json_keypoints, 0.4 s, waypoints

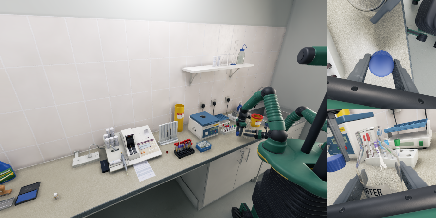R 539 152 904, 48 87 -14, 87 -49 0, 69. L 470 250 933, 0 0 -100, -100 -7 0, 45. Base. Camera -858 918 1787, 91 6 -41, 6 -100 -1
{"right": {"points": [481.4, 48.1, 920.6, 500.0, 173.7, 903.8, 578.1, 130.3, 903.9]}, "left": {"points": [469.6, 250.5, 1053.0, 437.0, 247.7, 933.0, 502.1, 252.6, 933.0]}, "base": [0.0, 0.0, 0.000]}

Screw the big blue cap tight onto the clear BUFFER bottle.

{"right": {"points": [481.0, 48.1, 920.5, 504.1, 171.2, 903.5, 573.4, 132.7, 903.4]}, "left": {"points": [488.9, 213.3, 1124.8, 465.3, 199.2, 1004.8, 513.2, 227.3, 1004.9]}, "base": [0.0, 0.2, 0.000]}
